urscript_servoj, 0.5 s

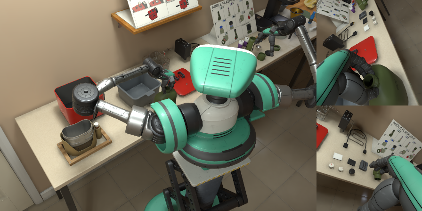R joints -64 68 108 115 96 -90 5, 323 -491 1183, 0 0 -100, 100 0 0, 96, tips 15 -12 123, 21 106 124, 4 106 125, -13 107 122, -28 104 102. L joints 114 54 -102 131 93 -49 13, 363 28 1043, 0 -1 -100, -42 91 -1, 24, tips 15 -25 125, 22 -63 125, 4 -65 126, -13 -58 122, -27 -60 109. Torso joints 278. Base. Camera -542 521 1985, 62 -31 -72, -41 -91 3
servoj([-1.1190, 1.1952, 1.8782, 2.0099, 1.6828, -1.5657, 0.0790]) # right
rq_move(0) # right
set_thumb([0.015, -0.012, 0.123]) # right
set_index([0.021, 0.106, 0.124]) # right
set_middle([0.004, 0.106, 0.125]) # right
set_ring([-0.013, 0.107, 0.122]) # right
set_little([-0.028, 0.104, 0.102]) # right
servoj([1.9866, 0.9440, -1.7723, 2.2831, 1.6244, -0.8545, 0.2308]) # left
rq_move(191) # left
set_thumb([0.015, -0.025, 0.125]) # left
set_index([0.022, -0.063, 0.125]) # left
set_middle([0.004, -0.065, 0.126]) # left
set_ring([-0.013, -0.058, 0.122]) # left
set_little([-0.027, -0.060, 0.109]) # left
set_torso([0.278])
set_base([0.000, 0.000, 0.0000])

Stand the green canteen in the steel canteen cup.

servoj([-1.1182, 1.1947, 1.8799, 2.0126, 1.6831, -1.5673, 0.0810]) # right
servoj([2.0298, 1.0999, -1.6793, 2.2980, 1.8085, -0.9757, 0.0703]) # left
rq_move(235) # left
set_thumb([0.017, -0.050, 0.117]) # left
set_index([0.020, -0.050, 0.121]) # left
set_middle([0.005, -0.058, 0.123]) # left
set_little([-0.027, -0.059, 0.109]) # left
set_base([0.000, 0.000, -0.0001])
